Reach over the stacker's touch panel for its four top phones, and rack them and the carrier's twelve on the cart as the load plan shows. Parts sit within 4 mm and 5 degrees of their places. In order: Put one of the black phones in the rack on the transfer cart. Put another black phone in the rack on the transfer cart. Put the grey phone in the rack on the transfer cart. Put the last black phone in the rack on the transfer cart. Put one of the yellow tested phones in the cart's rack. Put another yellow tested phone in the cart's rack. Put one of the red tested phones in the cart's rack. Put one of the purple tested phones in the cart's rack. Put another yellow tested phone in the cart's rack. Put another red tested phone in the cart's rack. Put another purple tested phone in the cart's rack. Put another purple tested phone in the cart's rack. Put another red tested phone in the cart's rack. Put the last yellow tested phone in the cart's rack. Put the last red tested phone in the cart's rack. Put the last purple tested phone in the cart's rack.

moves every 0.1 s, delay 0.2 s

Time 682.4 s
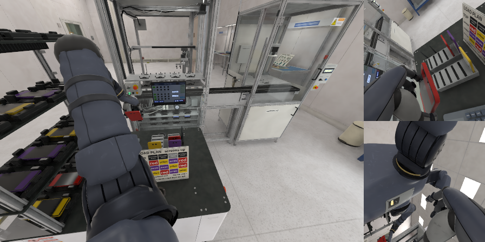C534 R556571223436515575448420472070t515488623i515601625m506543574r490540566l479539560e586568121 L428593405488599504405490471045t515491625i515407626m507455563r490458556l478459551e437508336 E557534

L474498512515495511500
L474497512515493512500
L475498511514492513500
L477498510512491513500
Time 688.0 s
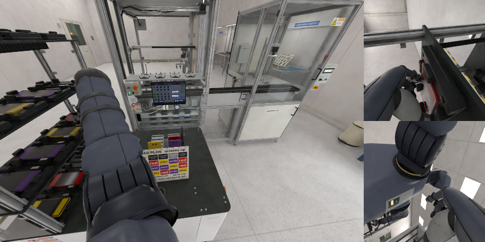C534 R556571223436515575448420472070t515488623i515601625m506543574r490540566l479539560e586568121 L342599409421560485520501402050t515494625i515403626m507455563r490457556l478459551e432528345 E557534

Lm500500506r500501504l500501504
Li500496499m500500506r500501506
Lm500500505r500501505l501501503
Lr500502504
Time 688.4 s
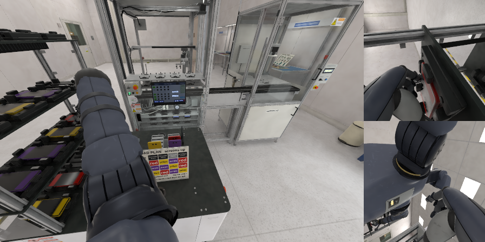C534 R556571223436515575448420472070t515488623i515601625m506543574r490540566l479539560e586568121 L342600409421560485520500402069t515511623i515399625m507456569r490459561l478460555e432528345 E557534

Lm500500502r500500502l501501503
Lr500500501
hold
Ll500500501
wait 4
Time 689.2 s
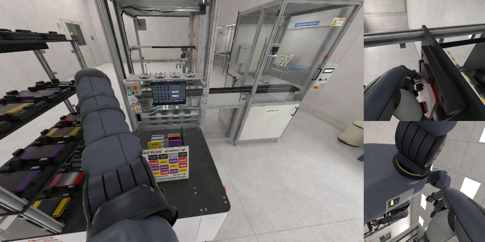C534 R556571223436515575448420472070t515488623i515601625m506543574r490540566l479539560e586568121 L342600409421560485520500402071t515512623i515395624m507456574r490460566l478461559e432528345 E557534

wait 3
L500499500
hold
hold
L502496500
L509487501
L519480502e515479499
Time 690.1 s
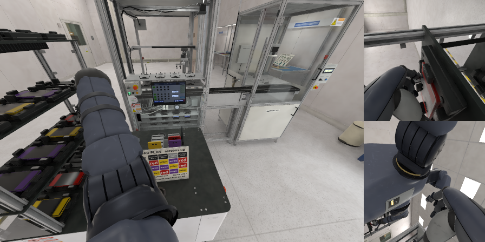C534 R556571223436515575448420472070t515488623i515601625m506543574r490540566l479539560e586568121 L342599409421560485519500402071t515512623i515395624m507456574r490460566l478461559e432528345 E557534

L535482503e520473498
L549490504
L555495505499500499500
L553499503498501498500
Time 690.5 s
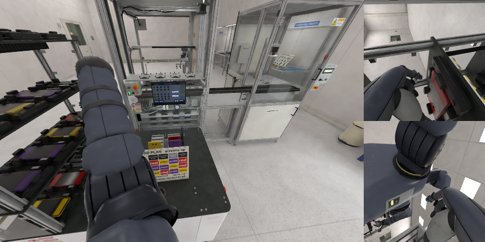C534 R556571223436515575448420472070t515488623i515601625m506543574r490540566l479539560e586568121 L353593410421560485519501402071t515512623i515395624m507456574r490460566l478461559e437520344 E557534

L550507498496504495500
L545516492494507492500
L536523486492509490500
L527527482491510489500
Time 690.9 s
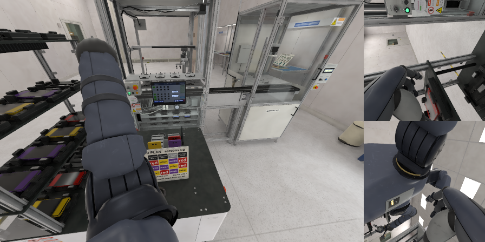C534 R556571223436515575448420472070t515488623i515601625m506543574r490540566l479539560e586568121 L375594411423563486515496401071t515512623i515395624m507456574r490460566l478461559e444510341 E557534

L522528482490511488500
L522527483490511487500
L523525484490511487500
L523523484491511488500
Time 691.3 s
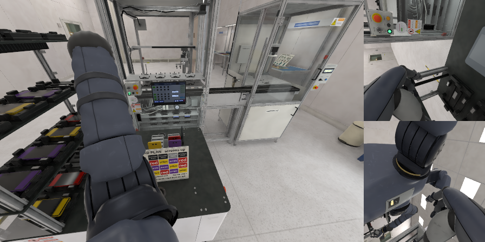C534 R556571223436515575448420472070t515488623i515601625m506543574r490540566l479539560e586568121 L388605404432572488498481402071t515512623i515395624m507456574r490460566l478461559e444506339 E557534

L524521485491511488500e522506513
L524520485490511488500
L523518486490511488500
L523517487490511487500
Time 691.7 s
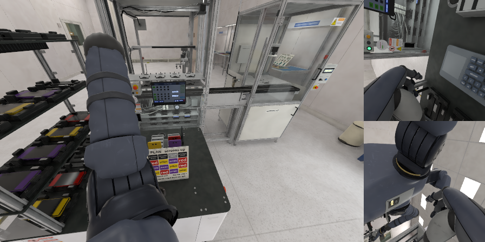C534 R556570223436515575448420472070t515488623i515601625m506543574r490540566l479539560e586568121 L398615397444582487478470407071t515512623i515395624m507456574r490460566l478461559e450507342 E557534

L523515487490511487500
L524512489491510488500
L524510490491510488500
L524509491490511488500
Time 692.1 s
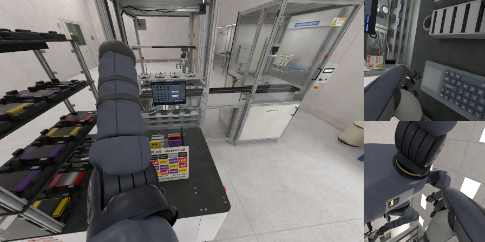C534 R556570223436515575448420472070t515488623i515601625m506543574r490540566l479539560e586568121 L409622392457589483457463418071t515512623i515395624m507456574r490460566l478461559e455511346 E557534

L525507492490511487500
L525504494490510487500
L525501494490510488500
L526499495490511488500
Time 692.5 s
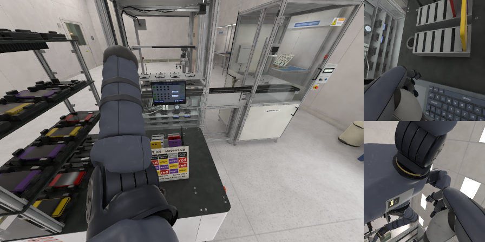C534 R556570223436515575448420472070t515488623i515601625m506543574r490540566l479539560e586568121 L420626388470592476438462431071t515512623i515395624m507456574r490460566l478461559e456514348 E557534

L526497496490511488500
L526494497490510488500
L526491499490510488500
L527488500490510488500
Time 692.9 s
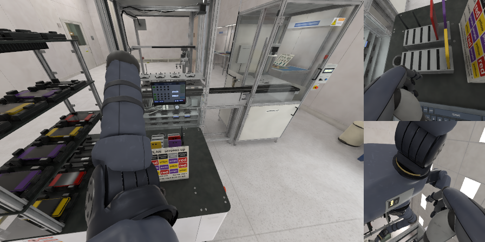C534 R556570223436515575448420472070t515488623i515601625m506543574r490540566l479539560e586568121 L431625385481592466422465448071t515512623i515395624m507456574r490460566l478461559e456517350 E557534

L528485501490510488500e502508505
L529482502490510488500e502508505
L529478504490510488500e501509505
L529476506489511488500
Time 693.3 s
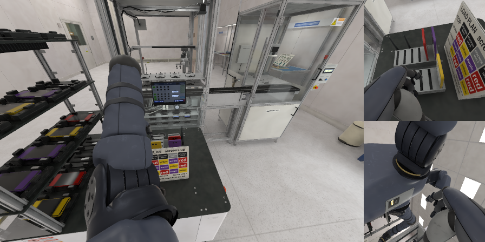C534 R556570223436515575448420472070t515488623i515601625m506543574r490540566l479539560e586568121 L444619385491589455410473466071t515512623i515395624m507456574r490460566l478461559e456520352 E557534

L529477507489511488500
L527486506490509489500
L518510503494506493500
L508531500497502497500
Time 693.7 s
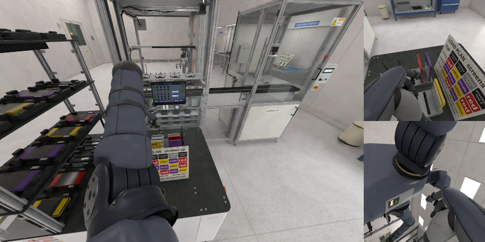C534 R556570223436515575448420472070t515488623i515601625m506543574r490540566l479539560e586568121 L456609387497582443402486484071t515512623i515395624m507456574r490460566l478461559e456524354 E557534

L502537498499500499500
L500531499
L500518499
hold
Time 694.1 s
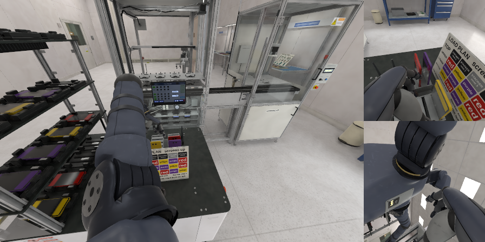C534 R556570223436515575448420472070t515488623i515601625m506543574r490540566l479539560e586568121 L460621386499579439401490489071t515512623i515395624m507456574r490460566l478461559e454535356 E557534

hold
hold
hold
hold
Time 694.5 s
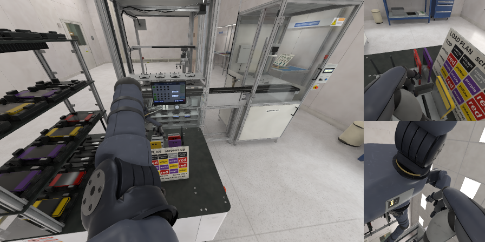C534 R556570223436515575448420472070t515488623i515601625m506543574r490540566l479539560e586568121 L460624386499579439401490488071t515512623i515395624m507456574r490460566l478461559e452538357 E557534

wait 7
L500500500
hold
hold
hold
hold
hold
hold
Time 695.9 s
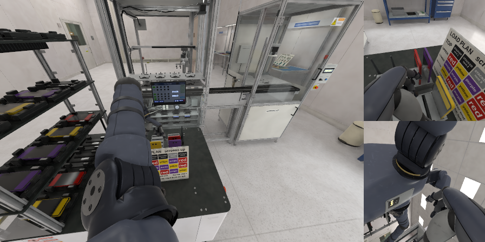C534 R556570223436515575448420472070t515488623i515601625m506543574r490540566l479539560e586568121 L460624387499579439401490488071t515512623i515395624m507456574r490460566l478461559e452538357 E557534

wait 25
L501510493e503501501
L501520486500501500500
L501524483
L500522483
L499519485
L498516487501500500500
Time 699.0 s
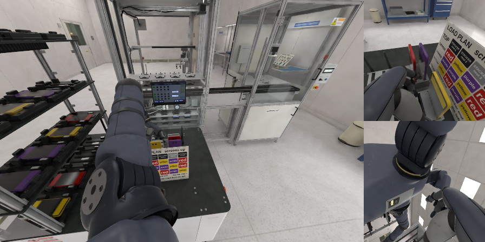C534 R556570223436515575448420472070t515488623i515601625m506543574r490540566l479539560e586568121 L460631382498579439401490489071t515512623i515395624m507456574r490460566l478461559e452539357 E557534

L498509492
L499503497
hold
hold
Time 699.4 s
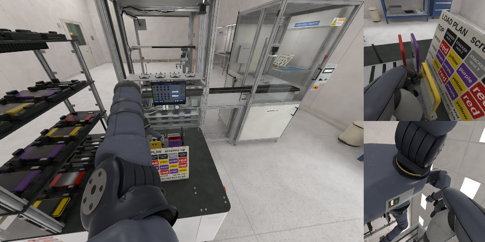C534 R556570223436515575448420472070t515488623i515601625m506543574r490540566l479539560e586568121 L460637376498580439401490489071t515512623i515395624m507456574r490460566l478461559e451540357 E557534

hold
Lt500486502i500507502
Lt500482502i500511502
Lt500484501i500515501
Lt500488500i500512500
Lt500488500i500496500
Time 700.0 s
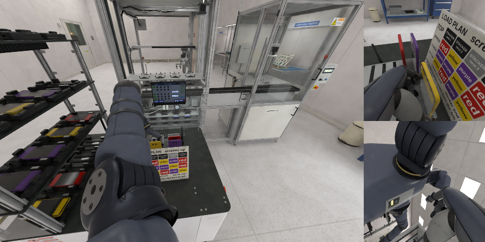C534 R556570223436515575448420472070t515488623i515601625m506543574r490540566l479539560e586568121 L460637377498580440401490489057t515501624i515401626m507456574r490460566l478461559e451540357 E557534

Lt500493500i500504501
Lt501486499i501516501m500500498r500500498l501499498
Lt501481498i502531499m500500497r500500497
Lt501476497i501530499m500500497l501499497
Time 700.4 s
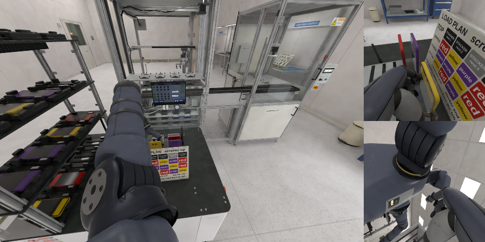C534 R556570223436515575448420472070t515488623i515601625m506543574r490540566l479539560e586568121 L460637376498580440401490489046t515490625i515402626m507456574r490460566l478461559e451540357 E557534

Lt501474497i501528499m500500497r500500497
Li501527499m500500497r500500497l500500498
Lt502474497i502526499m500500497l500500498
Lm500500497r500500497l500500498
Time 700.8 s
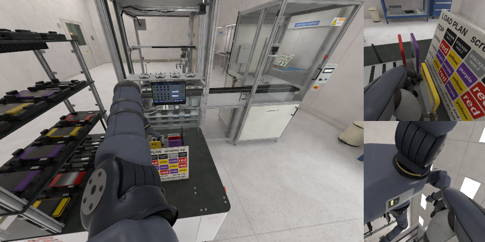C534 R556570223436515575448420472070t515488623i515601625m506543574r490540566l479539560e586568121 L460637376498580440401490489045t515492624i515408626m507456570r490460562l479460556e451540357 E557534

L500491500
L500476500i501527499m500500497r500499497l500499498
L500464500
L500458500t503474497m500500497r500499498l500499498
L500455499
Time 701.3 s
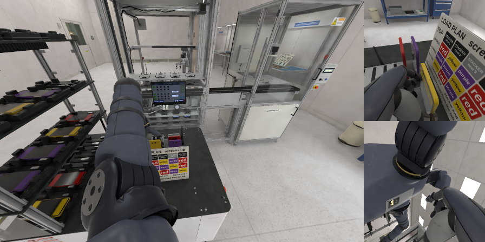C534 R556570223436515575448420472070t515488623i515601625m506543574r490540566l479539560e586568121 L460633376498580440401490489045t514492624i515408626m507456566r490460559l478460553e452536356 E557534

L500454500
L499455500m500499499r500499499l500499499
L497455500500499501500
L490465500503496504500e510475488
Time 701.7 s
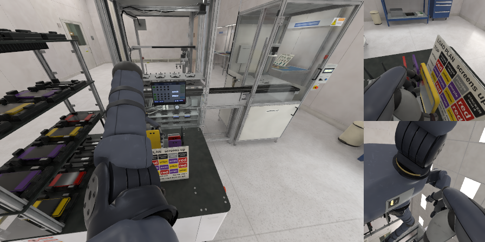C534 R556570223436515575448420472070t515488623i515601625m506543574r490540566l479539560e586568121 L460615377498580440401490489045t515492625i514408626m507456564r490459557l478459552e457523353 E557534

L481483500506492508500r500499499
L474500501508490511500
L472511502509489512500
L471517503510489512500
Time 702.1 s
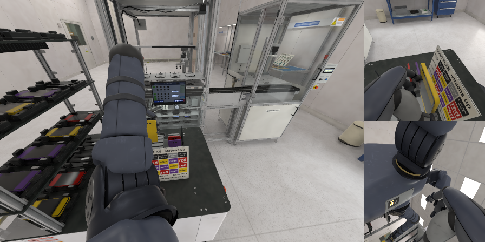C534 R556570223436515575448420472070t515488623i515601625m506543574r490540566l479539560e586568121 L455601377497583444403485482045t515492625i514408626m507455563r490458556l478458551e460512348 E557534

L472519503510489513500
L473518503511489513500
L473517504511489513500
L474517505510489513500
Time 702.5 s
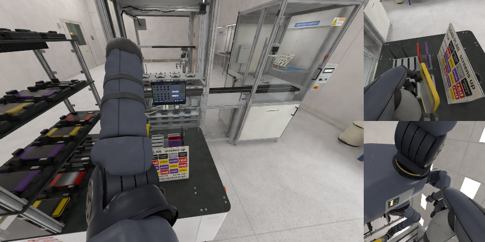C534 R556570223436515575448420472070t515488623i515601625m506543574r490540566l479539560e586568121 L443607378490589455411472463045t515492625i514408626m507455563r490457556l478458551e460509346 E557534

L474517505510489513500
L474517506510489512500e500501501
L475516508511489512500
L476516508510489513500
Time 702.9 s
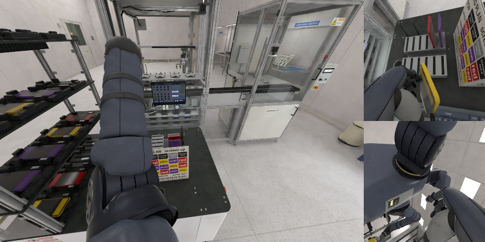C534 R556570223436515575448420472070t515488623i515601625m506543574r490540566l479539560e586568121 L431615381480592466425463444046t516492625i514408626m507455563r490457556l478458551e460509346 E557534

L477516509510489513500
L477515511511489513500
L478515511511489513500
L478515512511489513500t500474496
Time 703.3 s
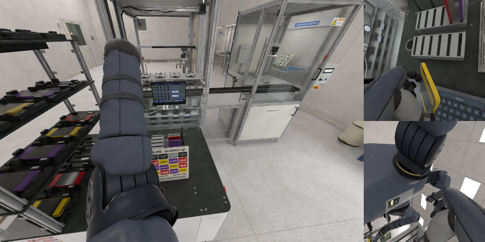C534 R556570223436515575448420472070t515488623i515601625m506543574r490540566l479539560e586568121 L420623385468591475443461428045t516492625i514408626m507455563r490457556l478458551e458510346 E557534

L478515513510489513500
L480513513509490512500
L483511512508492510500
L486510511508492509500e443515478
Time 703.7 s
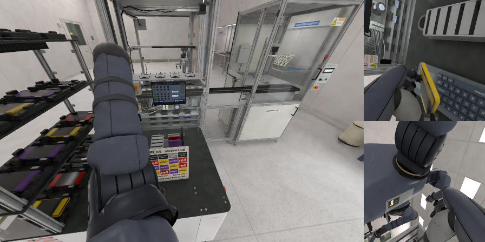C534 R556570223436515575448420472070t515488623i515601625m506543574r490540566l479539560e586568121 L409629390454587482464464414045t516492624i514407626m507455563r490457556l478458551e450513345 E557534

L485511513508492510500e455523485
L483511517510491512500
L483513519510489512500
L482512522511489513500
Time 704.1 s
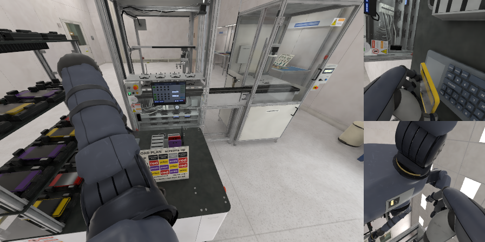C534 R556571223436515575448420471070t515488623i515601625m506543574r490540566l479539560e586568121 L402634396444582485481470407045t515492624i515407626m507455563r490457556l478458551e430519339 E557534

L481512522510489513500
L482511522510489513500
L480511522510489513500
L475511522510489513500
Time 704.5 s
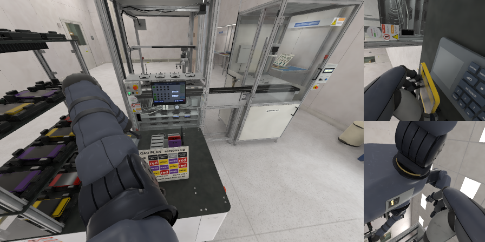C534 R556571223436515575448420472070t515488623i515601625m506543574r490540566l479539560e586568121 L393640404432572486501482402045t515492624i515407626m507455563r490457556l478458551e425533342 E557534

L466510516509491510500
L457507507506495506500
L450504500503498503500
L449502496
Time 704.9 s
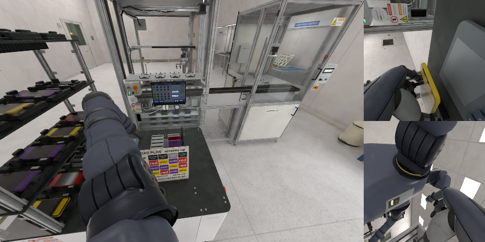C534 R556571223436515575448420472070t515488623i515601625m506543574r490540566l479539560e586568121 L382644412423562484519497402045t515492624i515408626m507455563r490457556l478458551e427548347 E557534

L452501494
L456501495
L461500496
L466500496
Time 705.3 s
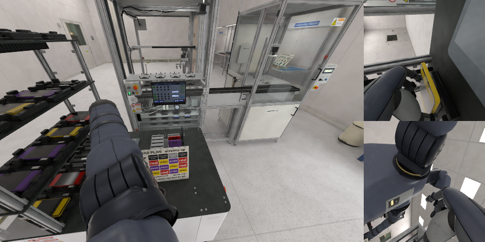C534 R556570223436515575448420472070t515488623i515601625m506543574r490540566l479539560e586568121 L361646411422561483521500402045t515492624i515408626m507455563r490457556l478458551e429556349 E557534

L477499497
hold
L499498500
hold
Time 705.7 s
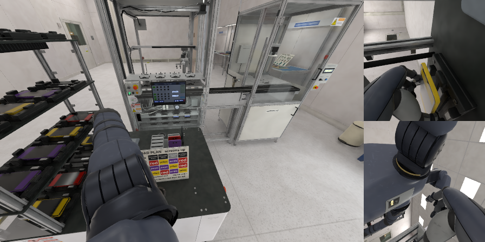C534 R556570223436515575448420472070t515488623i515601625m506543574r490540566l479539560e586568121 L347647410422561484521500402045t515492624i515408626m507455563r490457556l478458551e429564348 E557534

L500499500
L495501500500501501500
L489503499499501502500
L488505498
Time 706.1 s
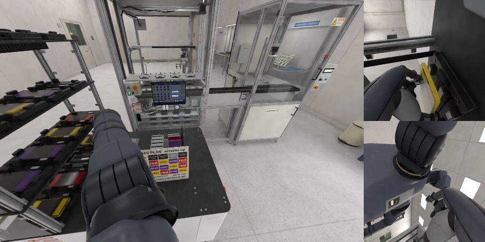C534 R556571223436515575448420472070t515488623i515601625m506543574r490540566l479539560e586568121 L347646410422561484520500402045t515492624i515408626m507455563r490457556l478458551e428564348 E557534

L491506499
L495508499
L498509499
L500509500
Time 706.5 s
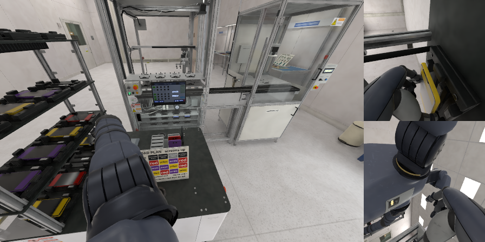C534 R556570223436515575448420472070t515488623i515601625m506543574r490540566l479539560e586568121 L342649409421559484520499402045t515492624i515408626m507455563r490457556l478458551e428571346 E557534

L500508500
L500505500
L500502500
hold
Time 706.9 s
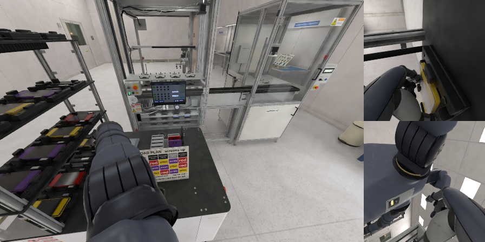C534 R556571223436515575448420472070t515488623i515601625m506543574r490540566l479539560e586568121 L342653409421559484520499402045t515492624i515408626m507455563r490457556l478458551e428577345 E557534

hold
Lt500475497i502525499
Lt500488500i501512501
Lt500501500i499500500
Lt500502500i499498500
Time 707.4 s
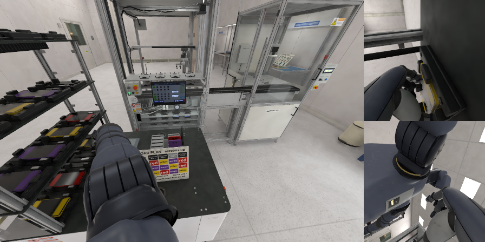C534 R556571223436515575448420472070t515488623i515601625m506543574r490540566l479539560e586568121 L342653409421559484520500402045t515492624i515407626m507455563r490457556l478458551e428578344 E557534

Lt500502500i500497500
Lt500503500i500497500
Lt500513499i501492499m500501503r500501502l500501502
L500500500t500518498i500491498m500501507r500501504l500501503
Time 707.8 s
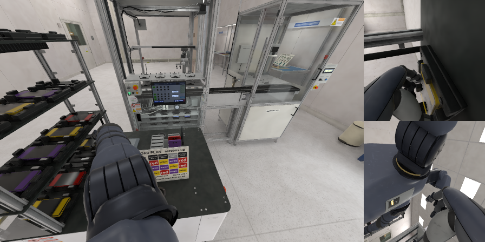C534 R556571223436515575448420472070t515488623i515601625m506543574r490540566l479539560e586568121 L342653409421559484520500402050t515495624i515404626m507455563r490457556l478458551e428578344 E557534

Lm500502507r500503505l501502506
Lt500507499i500497499m500500506r500501506l501501503
Lm500500505l501502503
Lr500499503l501501503
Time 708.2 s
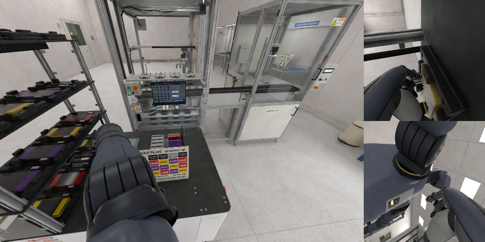C534 R556571223436515575448420472070t515488623i515601625m506543574r490540566l479539560e586568121 L342653409421559484520500402071t515512623i515395624m507457570r490460560l478460555e428578344 E557534

Lr500500502
Lr500500502l500500502
hold
Ll500500501
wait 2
